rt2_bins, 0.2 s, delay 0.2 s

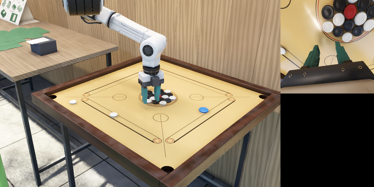R 618 -3 44, 1 0 -100, 95 -33 1, 46. Base. Camera -151 -767 626, 60 65 -46, 73 -68 0

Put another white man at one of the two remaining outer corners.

0 94 144 128 129 128 148 129 128 128 128
